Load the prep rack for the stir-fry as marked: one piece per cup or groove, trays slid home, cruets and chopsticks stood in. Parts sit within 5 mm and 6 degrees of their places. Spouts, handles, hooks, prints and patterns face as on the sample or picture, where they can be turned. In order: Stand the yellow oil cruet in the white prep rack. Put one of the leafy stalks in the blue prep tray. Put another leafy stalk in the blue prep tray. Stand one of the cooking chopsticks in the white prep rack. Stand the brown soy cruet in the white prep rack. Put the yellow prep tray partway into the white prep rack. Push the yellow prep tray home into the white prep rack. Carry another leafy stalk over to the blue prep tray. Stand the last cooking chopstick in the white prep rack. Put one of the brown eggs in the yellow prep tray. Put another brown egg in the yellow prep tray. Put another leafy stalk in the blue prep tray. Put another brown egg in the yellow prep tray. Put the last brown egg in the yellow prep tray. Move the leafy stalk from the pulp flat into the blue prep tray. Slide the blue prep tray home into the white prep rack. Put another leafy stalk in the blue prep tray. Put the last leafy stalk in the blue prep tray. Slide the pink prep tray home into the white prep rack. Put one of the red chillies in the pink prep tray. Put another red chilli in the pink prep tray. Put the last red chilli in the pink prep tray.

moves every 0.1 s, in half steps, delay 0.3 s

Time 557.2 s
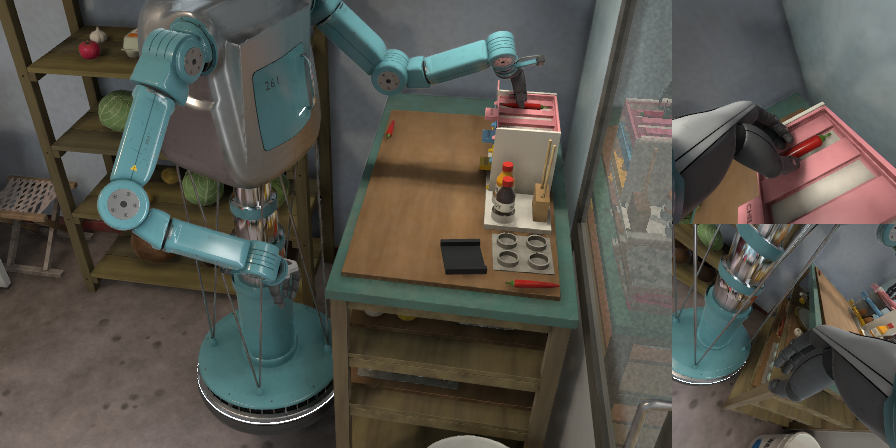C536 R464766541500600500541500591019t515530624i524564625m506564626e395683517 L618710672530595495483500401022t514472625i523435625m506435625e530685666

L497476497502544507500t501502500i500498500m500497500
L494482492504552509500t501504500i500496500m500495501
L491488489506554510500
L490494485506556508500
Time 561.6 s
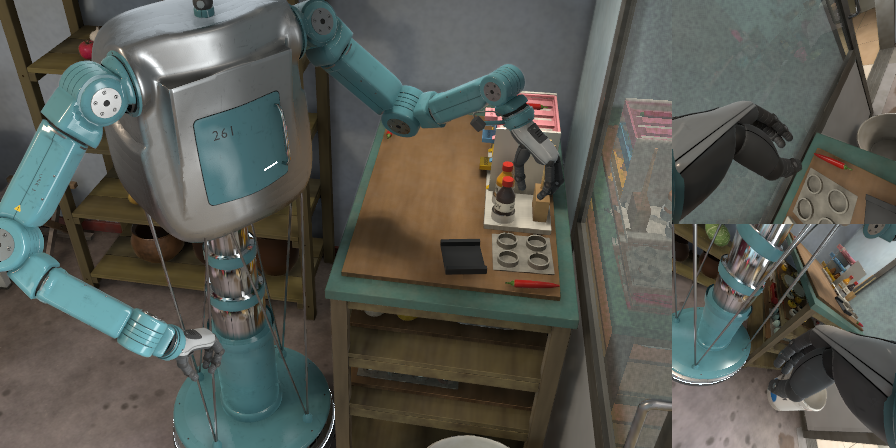C536 R425766489500600500570500572019t515530624i524564625m506564626e352683489 L596699549500600500423500564030t515476625i523431625m506431626e535685610

R500550500e502544500 L500552500e505540510
R500550500e504544500 L500550500e505540510
R500542500e502540498 L500544500500500500500e507538507
R500538500e500538496 L500538500e509536507
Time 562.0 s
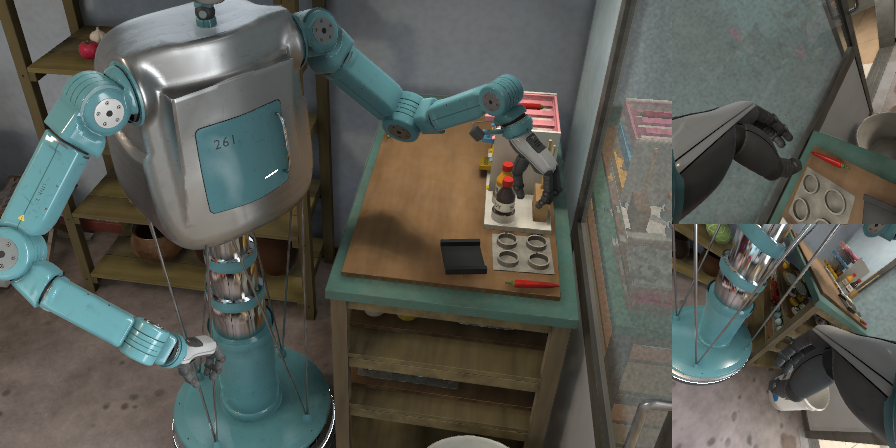C536 R425773489500600500570500572019t515530624i524564625m506564626e352688489 L596706549500600500423500564030t515476625i523431625m506431626e535689612

R500536498e498536494 L500536500e509536507
R500528498e495532490 L500526500e513532507
Re495516492 Le511516507
hold
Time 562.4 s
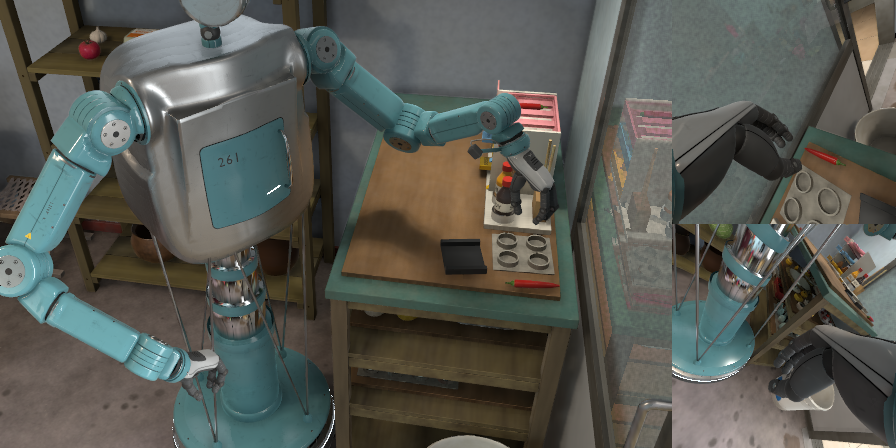C536 R425782489500600500570500572019t515530624i524564625m506564626e353697488 L596715549500600500423500564030t515476625i523431625m506431626e536698614

hold
hold
L500502500
L500504500500502500500
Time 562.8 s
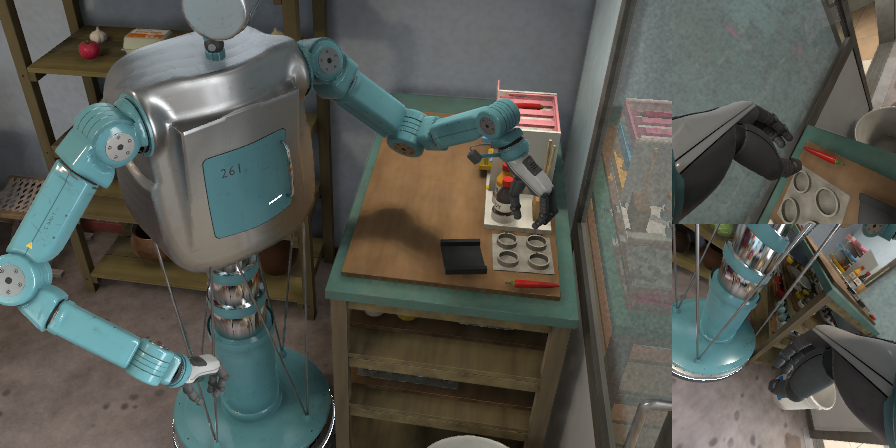C536 R425784488500600500570500572019t515530624i524564625m506564626e352701487 L596717549500600500423500564030t515476625i523431625m506431626e539702615

L502514498500512498500
L505528494498524498500
L509542489498538498500
L511552487498550498500
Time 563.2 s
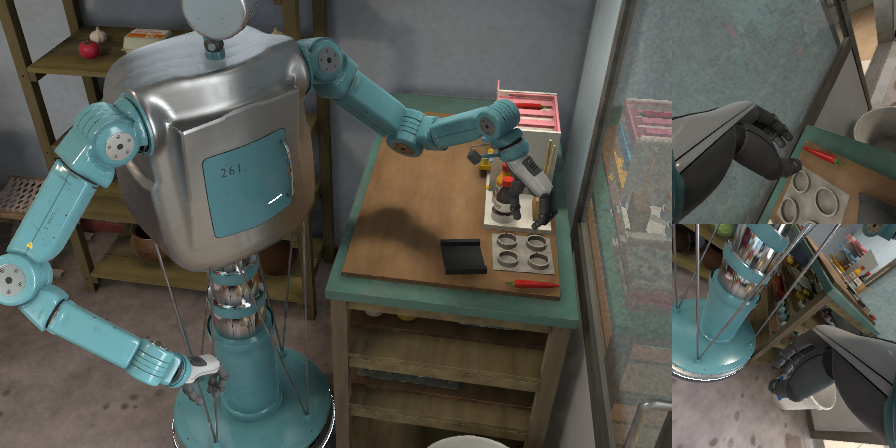C536 R425785488500600500570500572019t515530624i524564625m506564626e352701487 L596718548500600500424500565030t515476625i523431625m506431626e538702615

L511558485496556498500
L513558485496556498500
L513556485496558498500
L513556485496558498500
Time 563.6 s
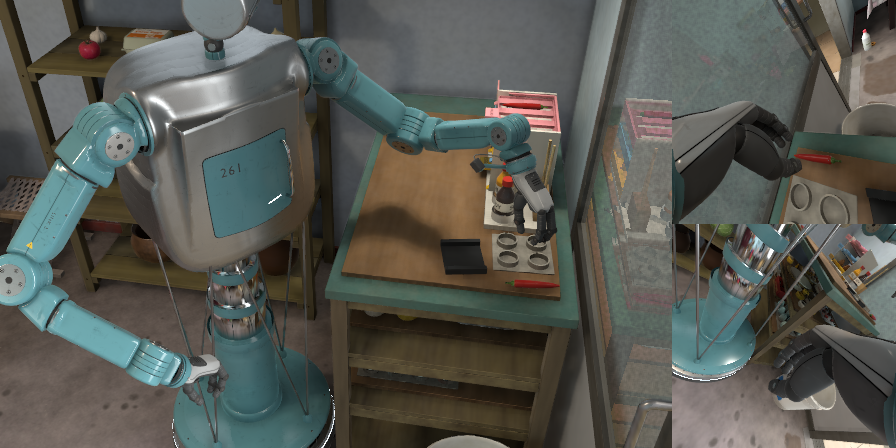C536 R425785488500600500570500572019t515530624i524564625m506564626e352701487 L598728546501600498448502585030t515476625i523431625m506431626e538701616

L509556487496554498500
L507556491496550498500
L504548496498536498500
L500538500500520498500
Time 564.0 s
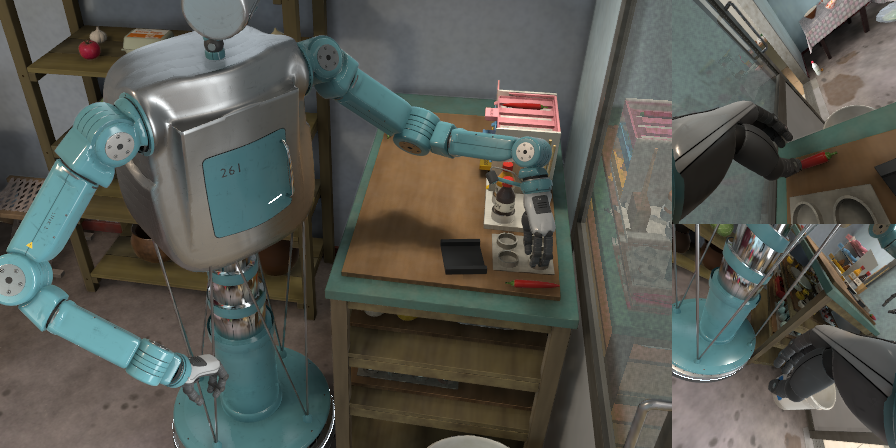C536 R425785488500600500570500572019t515530624i524564625m506564626e352701487 L601740543500600495488505599030t515476625i523431625m506431626e542699611

L498522502500510498500
hold
hold
hold
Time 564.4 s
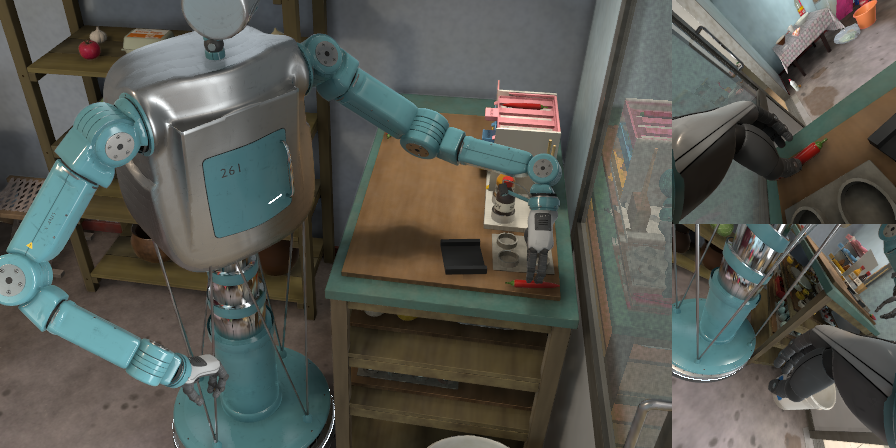C536 R425785488500600500570500572019t515530624i524564625m506564626e352701487 L601750542499600493511507599030t515476625i523431625m506431626e545695601

hold
hold
L502500502
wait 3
L500516500500498502500
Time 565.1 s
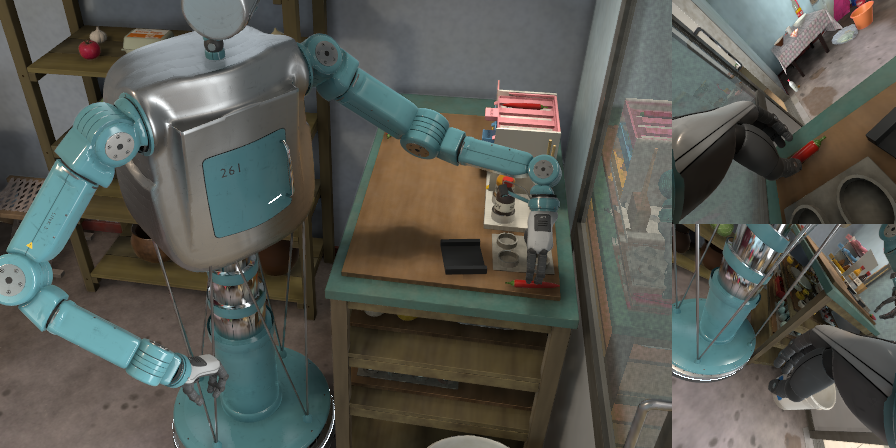C536 R425785488500600500570500572019t515530624i524564625m506564626e352701487 L601750542500600493511507599030t515476625i523431625m506431626e546695601

L500530502
L500532500
L500526500t500495500i500503500m500504500
L500516500t500493500i500505500m500506500
L498506500i500505500
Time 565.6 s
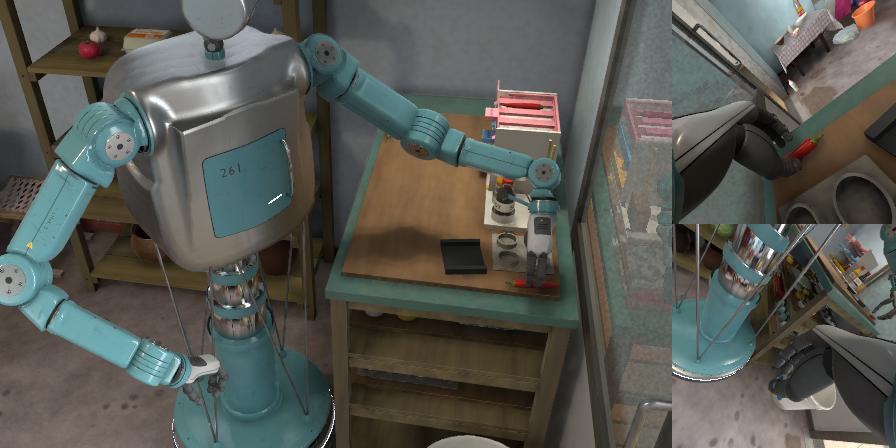C536 R425785488500600500570500572019t515530624i524564625m506564626e352701487 L601753542499600493510507599030t515476625i523431625m506431626e546695599

Lt500494500i500505500m501506500
Lt500495500i500505500m501506500
Lt500495500i500505500m500506500
Lt500498499i500501500m500502499
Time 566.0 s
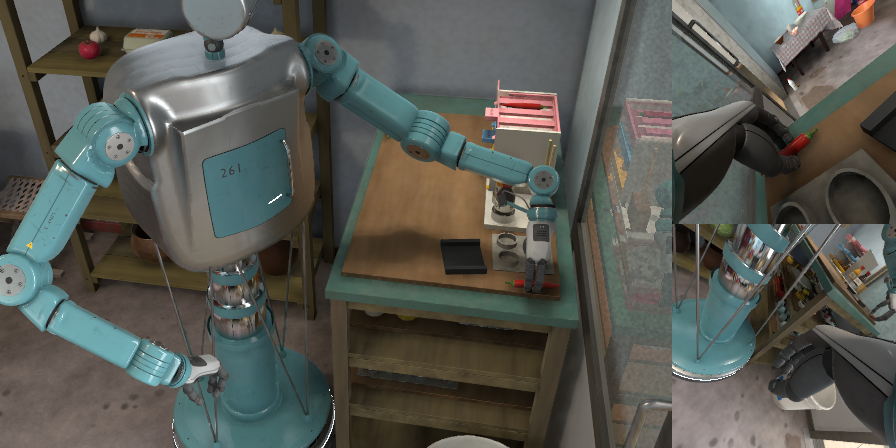C536 R425785488500600500570500572019t515530624i524564625m506564626e352701487 L601757542499600493511507599019t515470625i523435625m506436626e545695598

Lt500494498i500502499m499503498
Lt500490496i499503498m500504497
L502496500500498500500t500490497
L502476502500492500500i499504499m500505498
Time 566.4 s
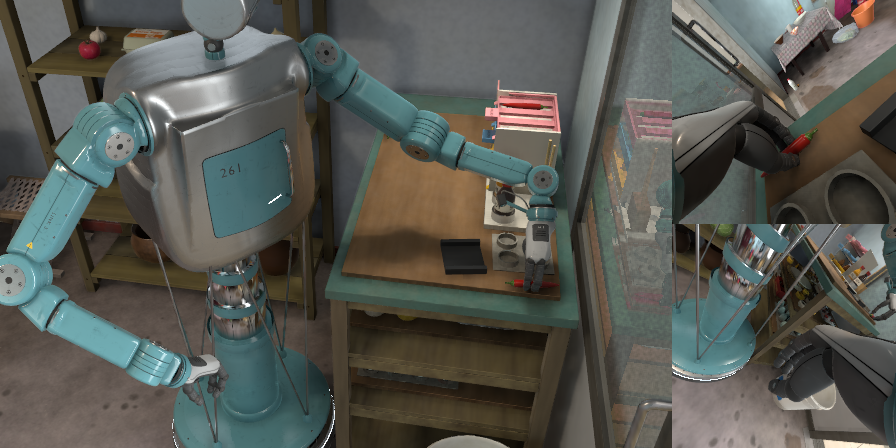C536 R425785488500600500570500572019t515530624i524564625m506564626e352701487 L601756542499600493511507599014t515468625i524439626m507439627e545695598

L501452508500482500500i500504499
L502430520500468500500
L505414532500454500500
L505404540500444500500
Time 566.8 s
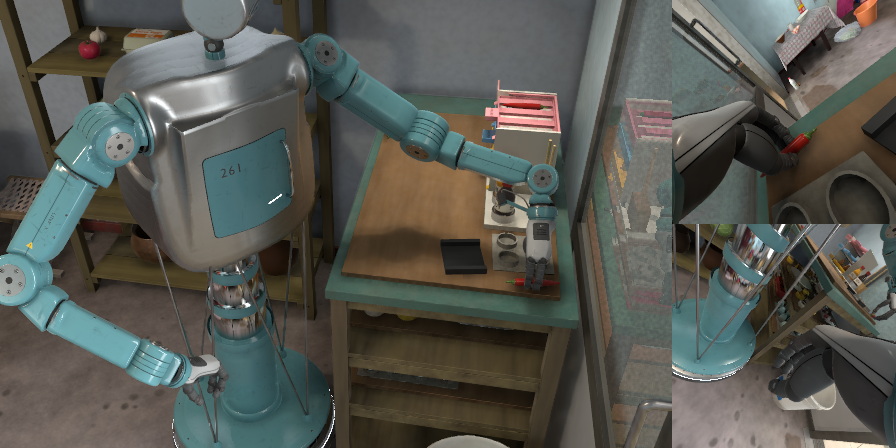C536 R425785488500600500570500572019t515530624i524564625m506564626e352701487 L602754542499600493508507599013t515467624i523439625m507439625e545696600

L506400546498440500500e484502572
L506400550498440500500e487496557
L508402553500440500500
L509406557500440502500
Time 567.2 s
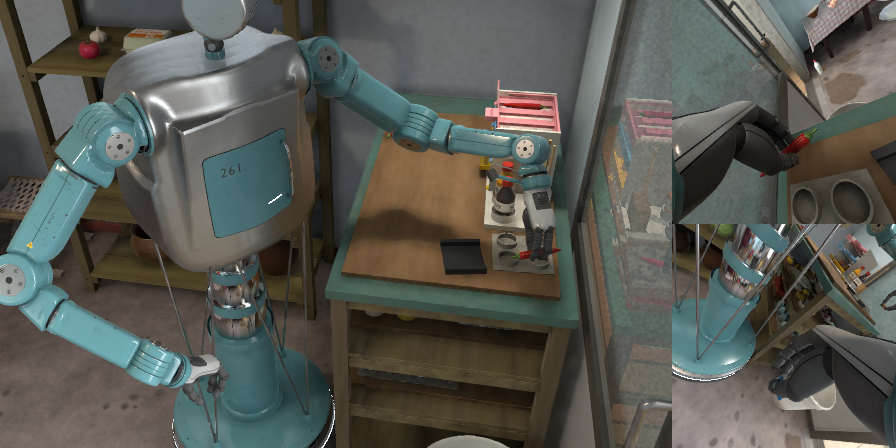C536 R425785488500600500570500572019t515530624i524564625m506564626e352701487 L603737549502600494476506597013t515467624i524439625m507439626e541698616

L509412559500440502500
L510420565500438500500
L510430569500438500500
L512440575500440502500
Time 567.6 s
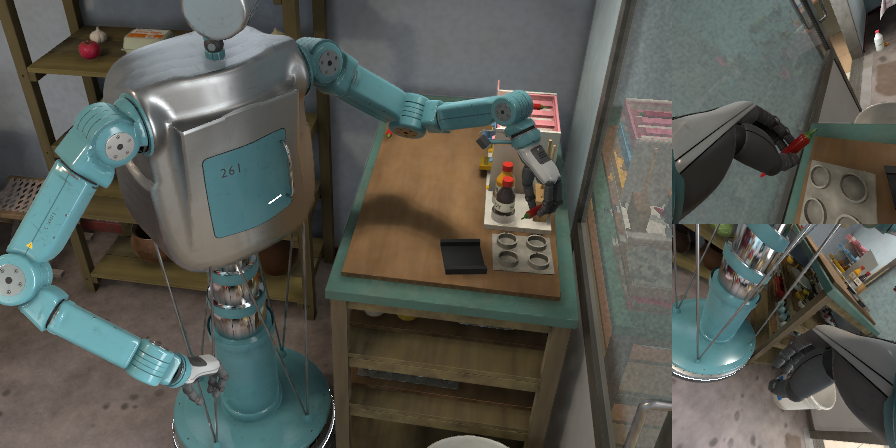C536 R425785488500600500570500572019t515530624i524564625m506564626e352701487 L604716561505600495436507577013t515467624i524439625m507439626e539696628

L515450583500440502500
L514462589500440500500
L514472595500440500500
L517484601500440500500
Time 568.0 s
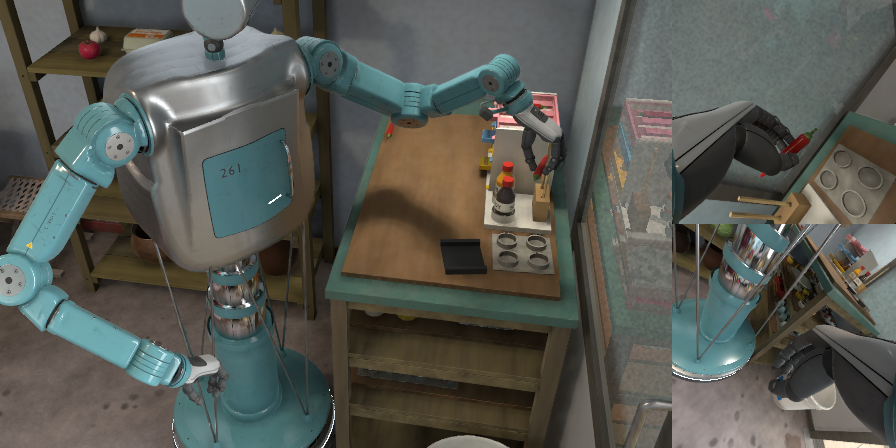C536 R425785488500600500570500572019t515530624i524564625m506564626e352701487 L607700576507600497409507540013t515467624i524439625m507439626e540692632

L519494605502438502500
L519502609502438502500
L519506609502440502500
L517510609502440500500
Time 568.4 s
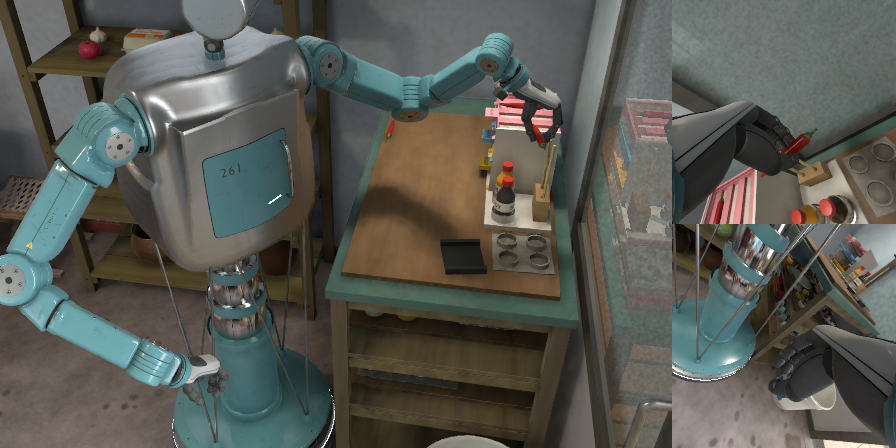C536 R425785488500600500570500572019t515530624i524564625m506564626e352701487 L610693597508600499400508496013t515467624i524439625m507439626e539690636

L517512609502440500500
L519516609500440502500
L519520607500438502500
L519528603502440500500
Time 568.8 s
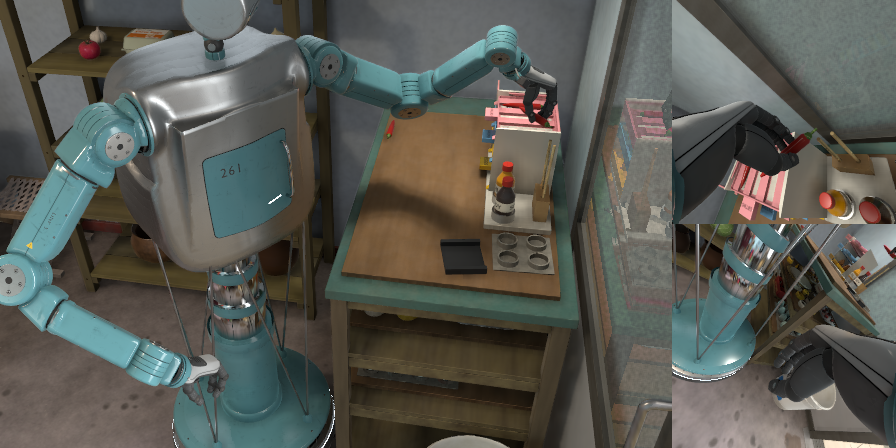C536 R425785488500600500570500572019t515530624i524564625m506564626e352701487 L614693620507600503413507452013t515467624i524439625m507439626e539689639

L516536595502440500500
L514546577502444502500
L511554555502450502500
L507552532502466500500t501492498
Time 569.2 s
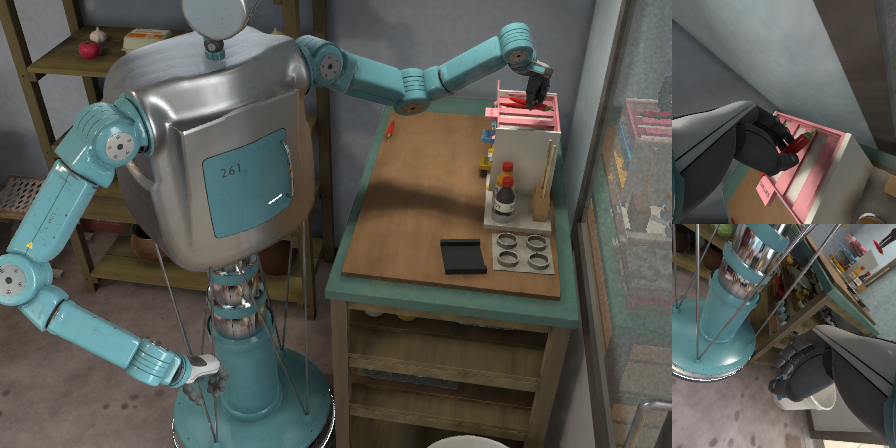C536 R425785488500600500570500572019t515530624i524564625m506564626e352701487 L618697643504600505443507418013t515467624i524439625m507439626e540687639

L503540512500484500500
L500524502500494500500
hold
hold
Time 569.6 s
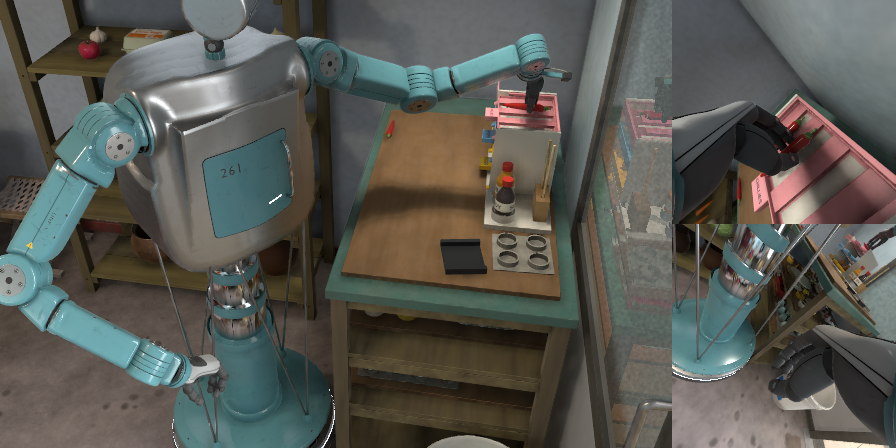C536 R425785488500600500570500572019t515530624i524564625m506564626e352701487 L620707656502600507476507403013t515467624i524439625m507439626e543684636

hold
hold
L500500498
hold
hold
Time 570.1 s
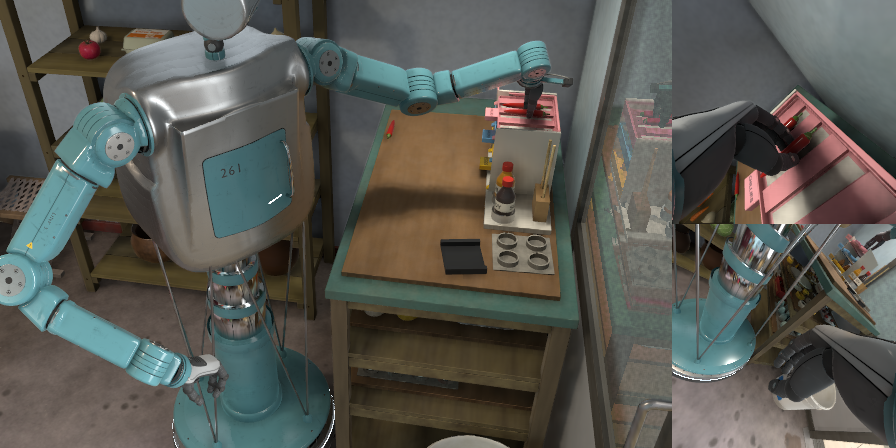C536 R425785488500600500570500572019t515530624i524564625m506564626e352701487 L620710657502600507478507403013t516467624i524439625m507440625e543685635

hold
L500502498
L498504498t501493498i499503499m500503499
Lt500498500i500501500m500501500
Lt500501500i500499500m500499500
Lt500502500i500499500m500499500
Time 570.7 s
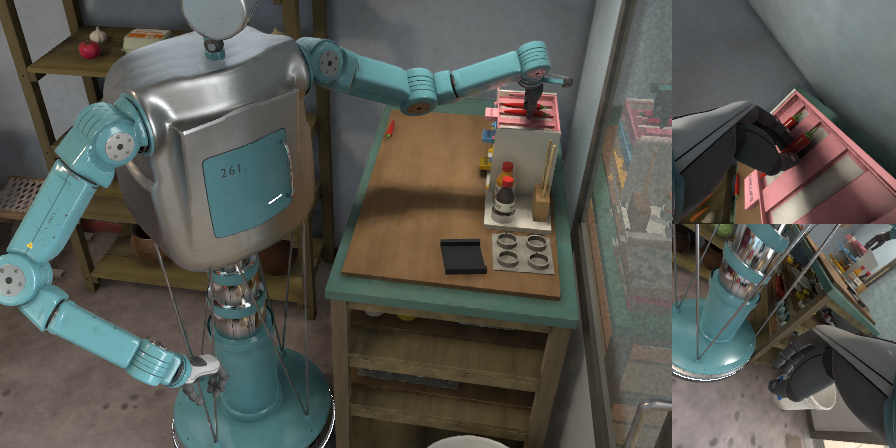C536 R425785488500600500570500572019t515530624i524564625m506564626e352701487 L620710656502600507478507403013t516467624i524439625m507440625e543685635

Lt500502500i500498500m500498500
Lt500503500i500498500m500498500
Lt500504500i500497500m500497499
Li500498500m500498499
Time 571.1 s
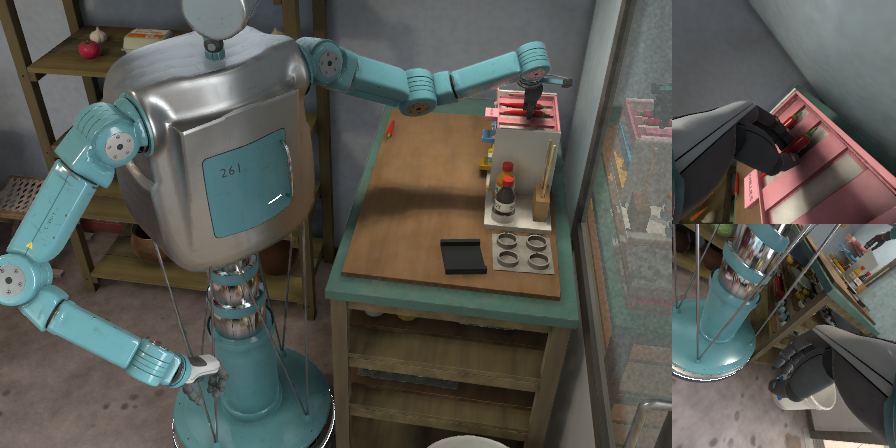C536 R425785488500600500570500572019t515530624i524564625m506564626e352701487 L619710656502600507478507403015t516468624i524437625m507438626e543686635

Lt499504500i500500499
hold
L500498500t499503500i500501500
L496480500500504500500
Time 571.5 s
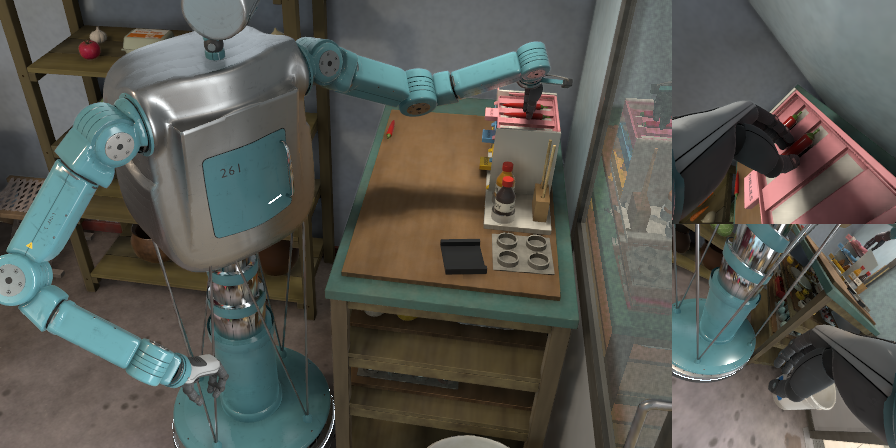C536 R425785488500600500570500572019t515530624i524564625m506564626e352701487 L619710656502600507478507403020t516470624i524435625m507435625e543686635

L486464505500512500500t500506501i500496501m500496501
L460466521498526500500t500504500m500495500
L431478538498540500500t500502500i500496500
L414496553498544502500e408556556
L409512560498544502500e402554546
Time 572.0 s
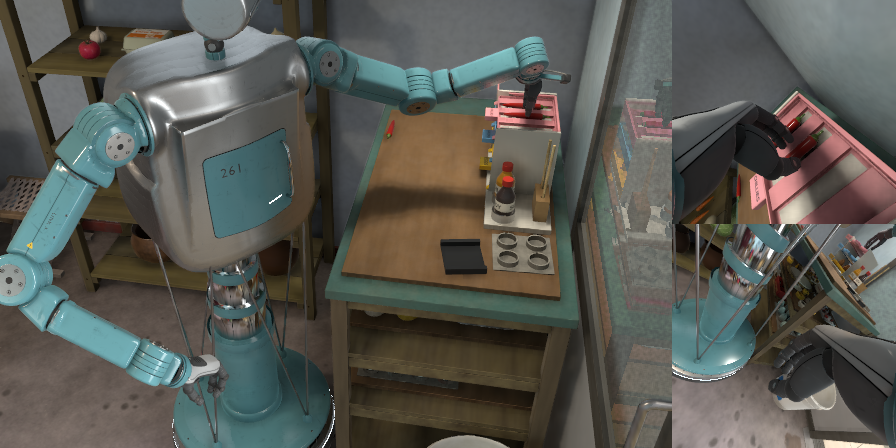C536 R425785488500600500570500572019t515530624i524564625m506564626e352701487 L618706657502600507474507404024t515474624i524435625m507434625e542685637

L413522562498542502500
L415526561500538502500
L417532563500538502500
L417534565498540502500
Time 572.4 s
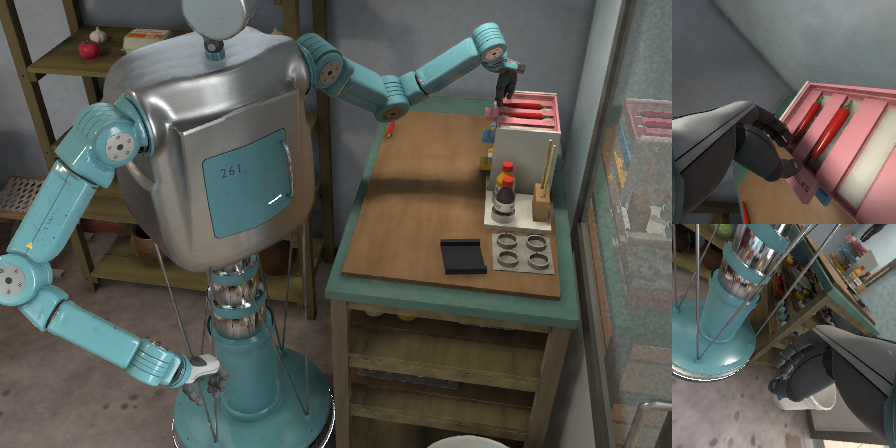C536 R425785488500600500570500572019t515530624i524564625m506564626e352701487 L601705667503600504445505416030t515476624i524431625m507430625e524697648

L417536567498542502500
L419538567500542502500
L421540567500540502500
L421542569498540502500
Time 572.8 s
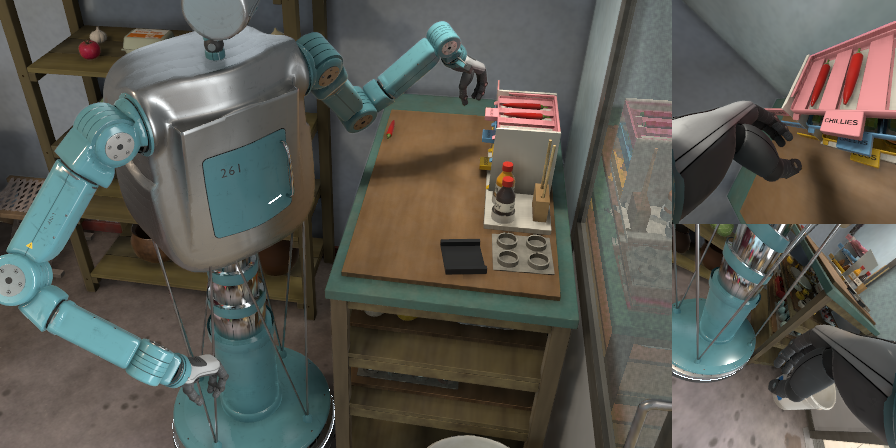C536 R425785488500600500570500572019t515530624i524564625m506564626e352701487 L583712680503600502423504436030t515476624i524431625m507430625e504705652

L421542569498540502500
L423544569500540502500
L425546568500542502500
L427548566500542502500
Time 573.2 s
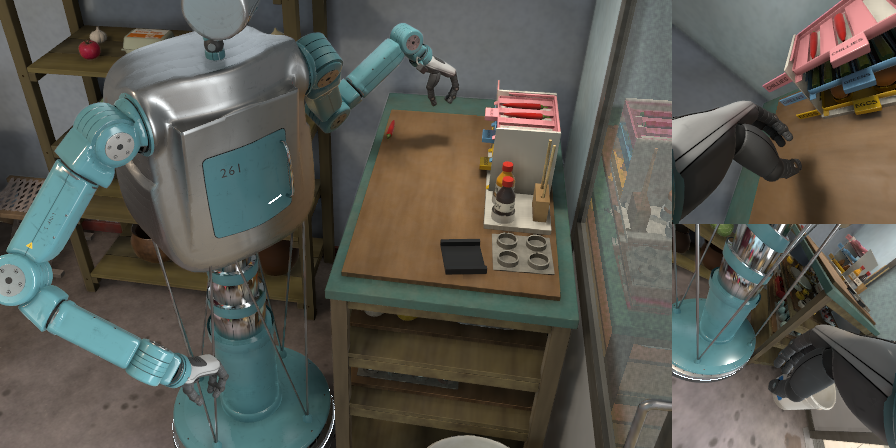C536 R425785488500600500570500572019t515530624i524564625m506564626e352701487 L565720695502600501407503463030t515476624i524431625m507430625e487705655

L429550566502540502500
L433554564502540502500
L440564555500536502500
L452570544500528502500
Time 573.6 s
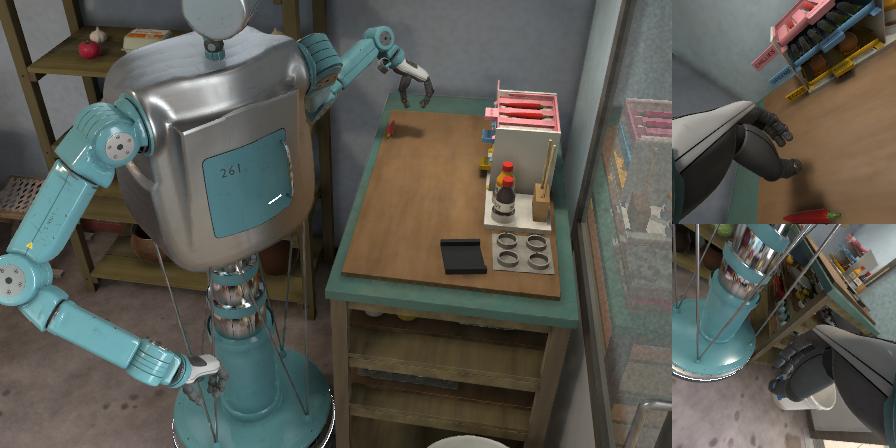C536 R425785488500600500570500572019t515530624i524564625m506564626e352701487 L549730710501600499400501493030t515476624i524431625m507430625e478699660

L470562525502516502500
L487548507502506502500
L496528500
hold
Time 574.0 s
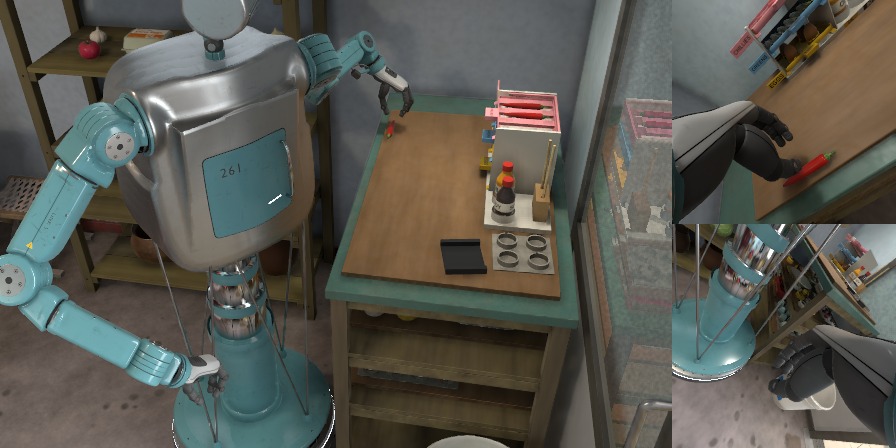C536 R425785488500600500570500572019t515530624i524564625m506564626e352701487 L536743722501600499402501519030t515476624i524431625m507430625e483690667

hold
hold
L500516498500502502500
L500530496
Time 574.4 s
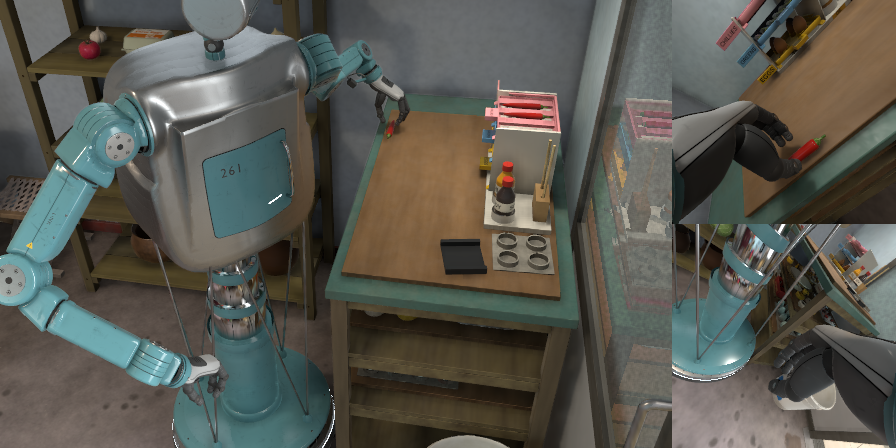C536 R425785488500600500570500572019t515530624i524564625m506564626e352701487 L534750723500600500402500521030t515476624i524431625m507430625e486689668

L502532498
L502526500t500498500i500502500m499503500
L500516500t500495500i500505500m499505500
hold
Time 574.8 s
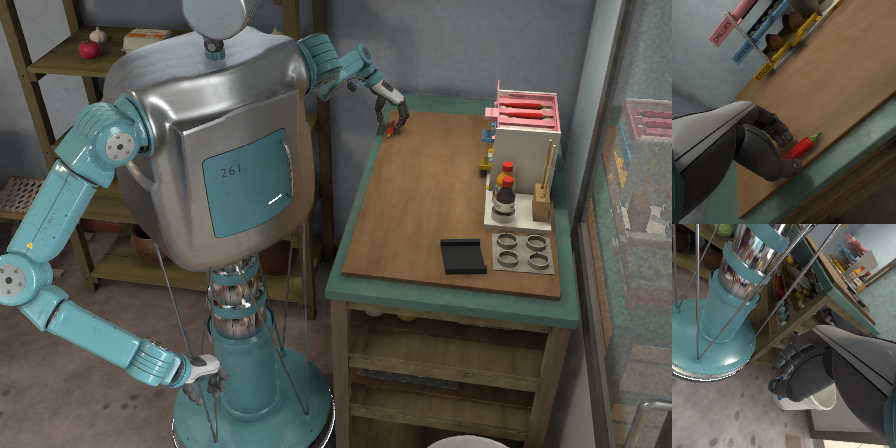C536 R425785488500600500570500572019t515530624i524564625m506564626e352701487 L534754723499600500403499522030t515476624i524431625m507430625e487689668

Lt500496500i500505500m500505500
Lt500497500i500505500m500505500
Lt500497500i500505500m500505500
Lt500497500i500505500m500505500
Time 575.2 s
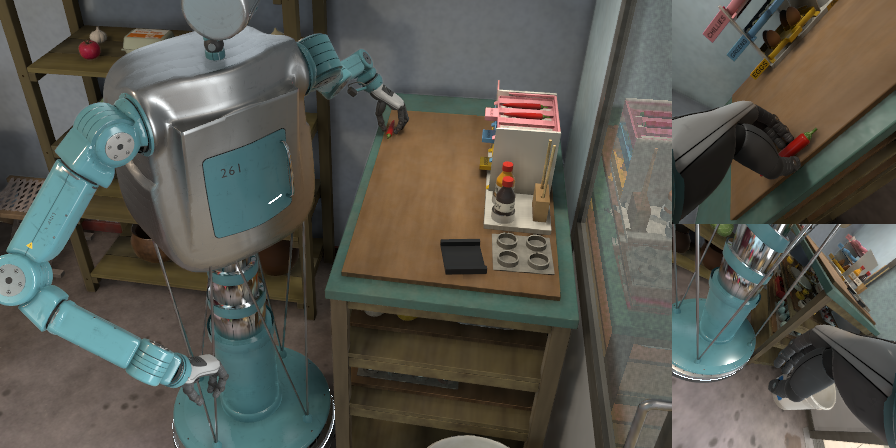C536 R425785488500600500570500572019t515530624i524564625m506564626e352701487 L534757723499600500403499522022t515472624i524435625m506434625e490688668

Lt500501500i500503500m500505500
Lt500498499i499501499m500501499
Lt500493498i499502499m500501499
Lt501490498
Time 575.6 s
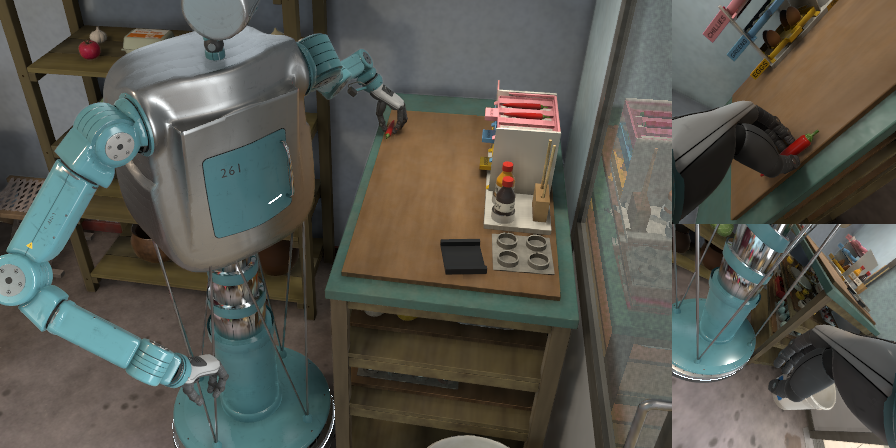C536 R425785488500600500570500572019t515530624i524564625m506564626e352701487 L534756723499600500403499522015t515470624i524440626m506439626e490688668

Li500503499m500502499
Lt500493499i500504499m500503499
Li499505499m500504499
hold
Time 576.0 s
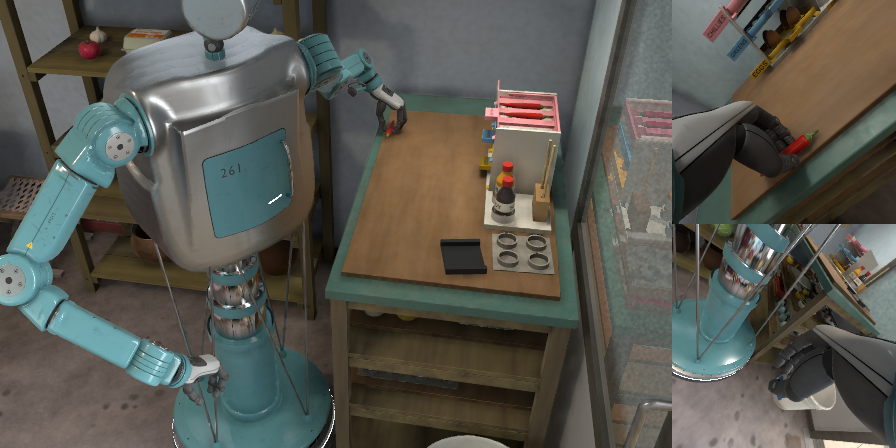C536 R425785488500600500570500572019t515530624i524564625m506564626e352701487 L534757723499600500403499522014t516468624i524440625m506439625e490688668

Lm500504498
L500496498
L503478494
L509454485
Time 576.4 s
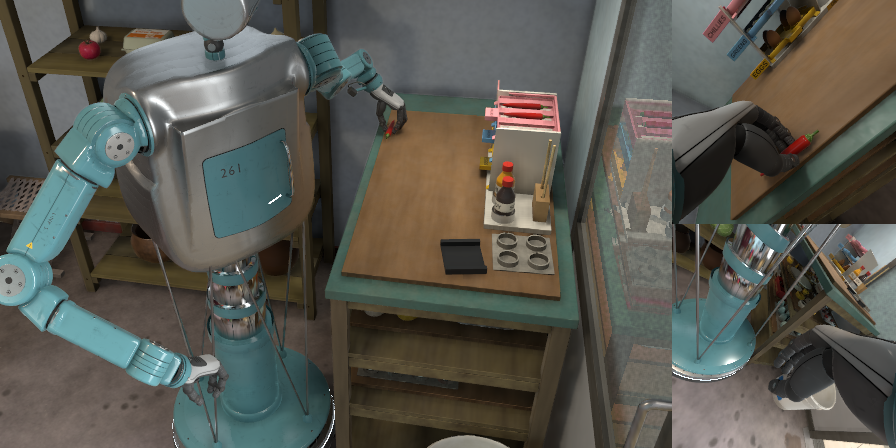C536 R425785488500600500570500572019t515530624i524564625m506564626e352701487 L534756723499600500403499522013t515468624i524441626m506440625e490688668

L515430469
L524416452500498500500
L531408441e464526479
L535406437498496498500
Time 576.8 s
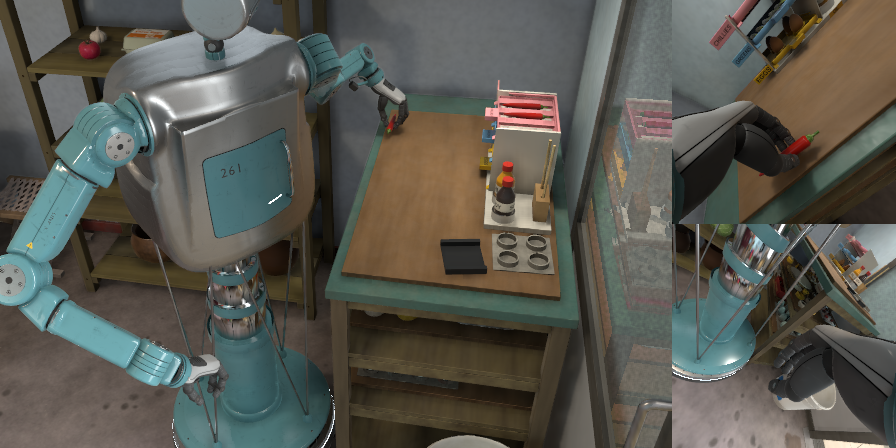C536 R425785488500600500570500572019t515530624i524564625m506564626e352701487 L536749720499600500402499522013t515469624i523441626m507440625e485691666

L537408435498494498500
L540408430500494500500
L548416430500488500500
L558424429498480498500
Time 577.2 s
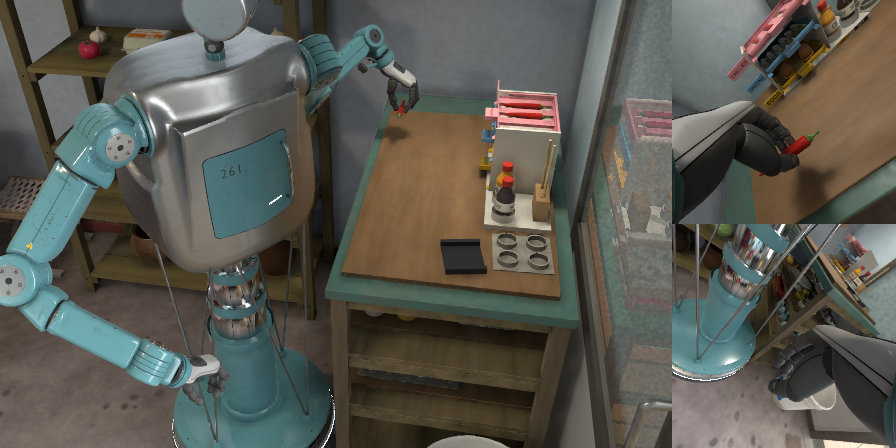C536 R425785488500600500570500572019t515530624i524564625m506564626e352701487 L542730708499600500402499519013t515469624i523441626m507440625e476696662

L572436430498470498500e538506499
L581448431498460500500e554506497
L591462434498452500500e566504496
L599474437498446498500
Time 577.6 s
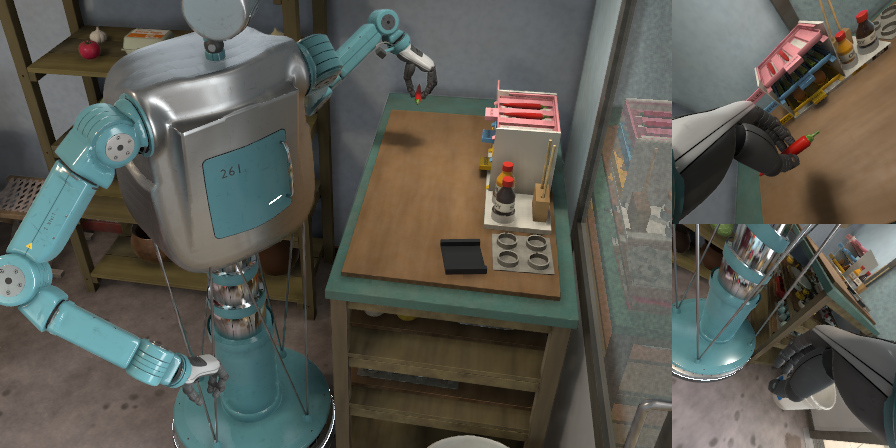C536 R425785488500600500570500572019t515530624i524564625m506564626e352701487 L554712692500600501400500508013t515469624i523441626m507440625e477697662

L601482437500442498500
L601484437500440498500t501492498i500503499m500502500
L601488435500438498500
L599490432498438500500
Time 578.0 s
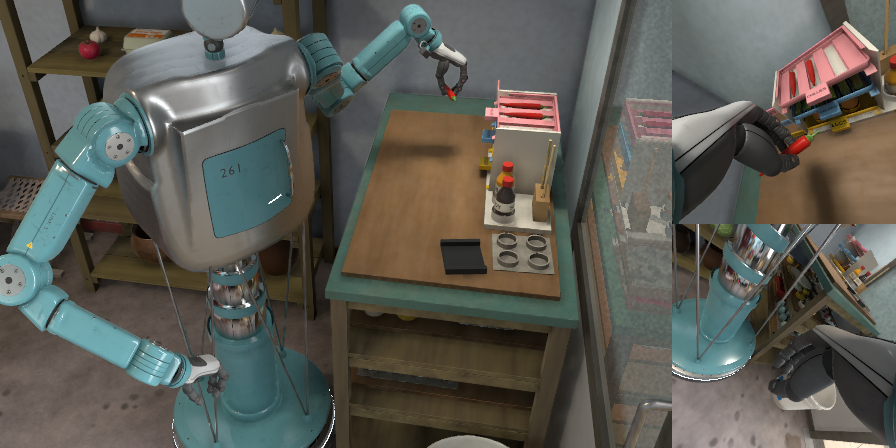C536 R425785488500600500570500572019t515530624i524564625m506564626e352701487 L574705678499600500404499471013t515469624i523441626m507440625e491698661

L594492428498438500500t501493498
L590492424500438498500m499504498
L584498425500440498500e605438459
L576506427500442500500e595424460
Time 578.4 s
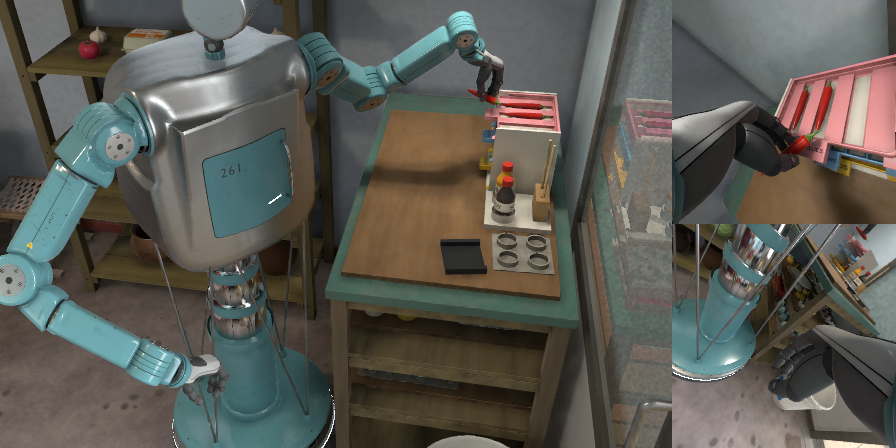C536 R425785488500600500570500572019t515530624i524564625m506564626e352701487 L595702663499600499427499431013t515468624i524441626m507439626e513693658

L555520441500448500500e575426466
L537530457502454498500
L520536472500468498500
L509536485498482498500
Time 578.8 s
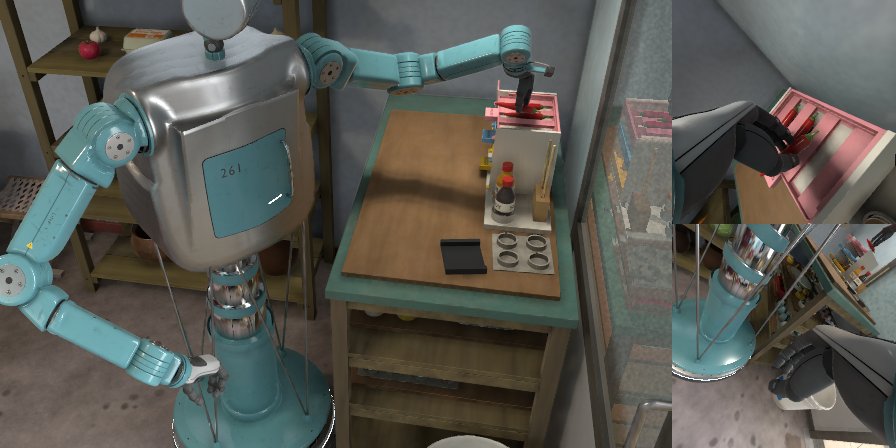C536 R425785488500600500570500572019t515530624i524564625m506564626e352701487 L613703648499600500464500407013t516468624i524441626m506440625e537680649

L501528492498494500500
hold
hold
hold
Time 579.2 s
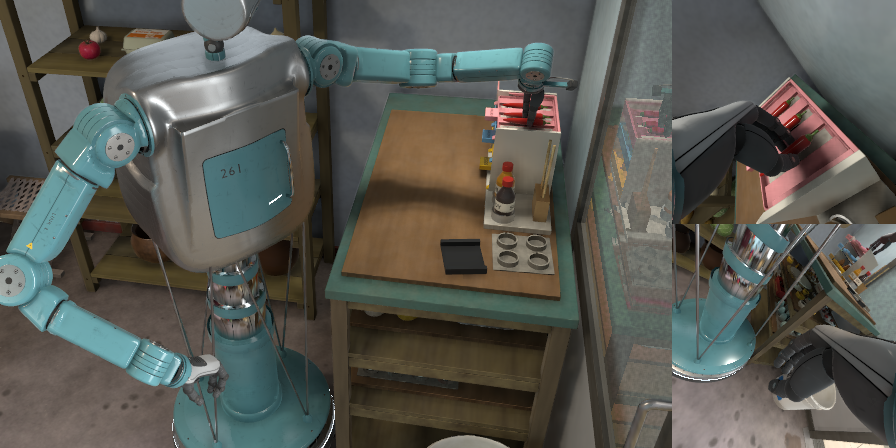C536 R425785488500600500570500572019t515530624i524564625m506564626e352701487 L617710643500600500485500401013t516468624i524441626m506440625e545673643

L502502500500500500500
L502504500t501495498i499503499m500502499
L502502500t500498500i500501500m500501500
Lt500501500i500499500m500499500
Lt500501500i500498500m500499500
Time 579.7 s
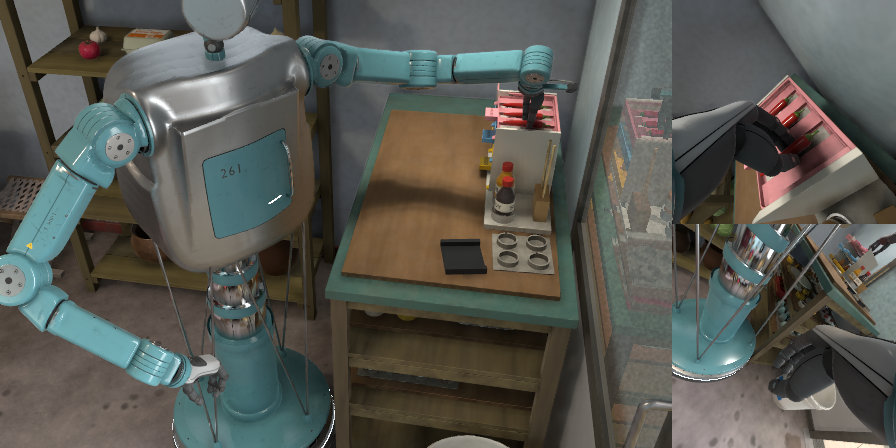C536 R425785488500600500570500572019t515530624i524564625m506564626e352701487 L617710643500600500484500401013t516468624i524441626m506440625e545674642

Lt500502500i500497500m500498500
Lt500502500i500497500m500497500
Lt500503500i500497500
Li500497500
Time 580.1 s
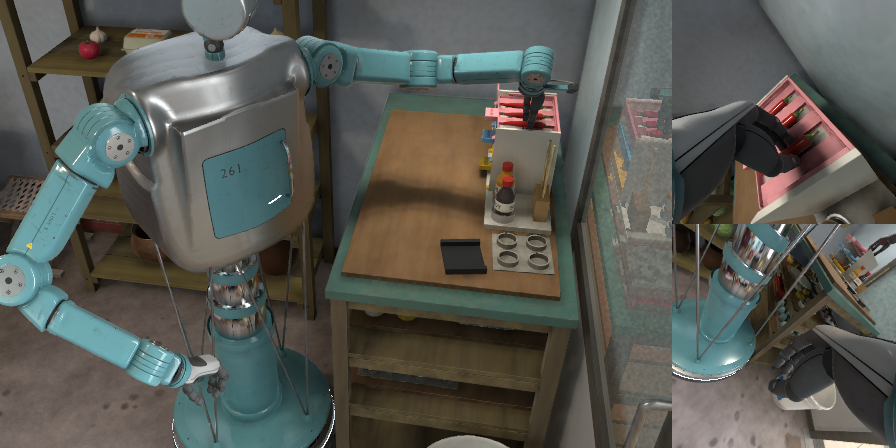C536 R425785488500600500570500572019t515530624i524564625m506564626e352701487 L617711643500600500484500401016t515470624i524440626m506439625e545674642

Li500498500
Li500499500
L500498500
L500488500506500499500
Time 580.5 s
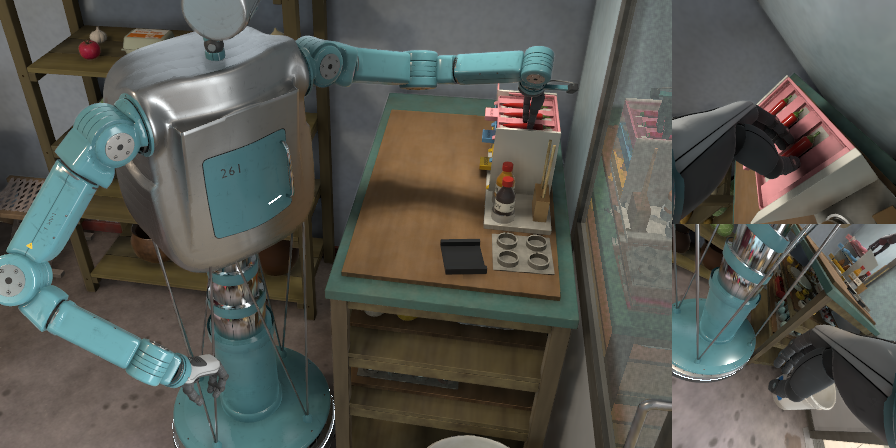C536 R425785488500600500570500572019t515530624i524564625m506564626e352701487 L617711643500600500484500401022t515473624i524436626m506436625e545674642

L498478500510502497500t500499500i500499500m500499500
L484480503510508497500
L467488509506514499500
L453492516506522499500t500499500
L442488521506528499500
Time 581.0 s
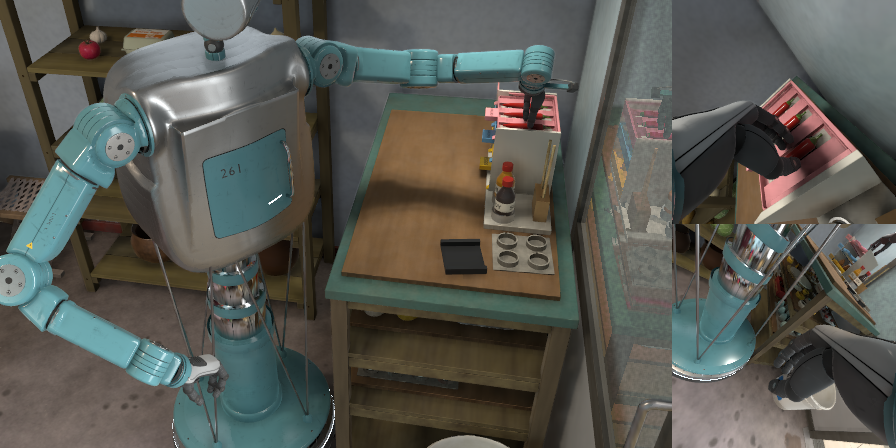C536 R425785488500600500570500572019t515530624i524564625m506564626e352701487 L617708643501600504484504401022t515473624i524435626m506436625e545673642

L424486528508538497500
L409484534510546495500e391552559
L400492530512550495500e372548557
L397504519511552493500e357544546
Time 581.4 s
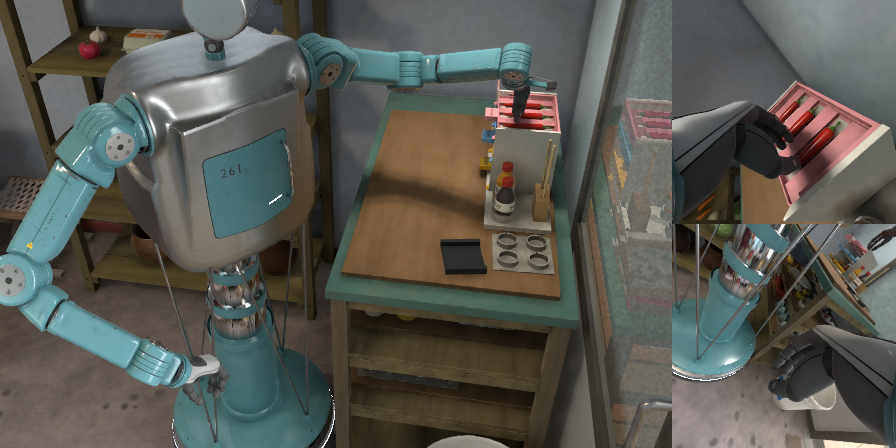C536 R425785488500600500570500572019t515530624i524564625m506564626e352701487 L607706646503600508468509405022t515472624i524435626m506435626e535679651

L398526503511552493500e344540531
L403546488509548493500e339528516
L416564481505540494500e346518501
L428578476503534494500e356510486
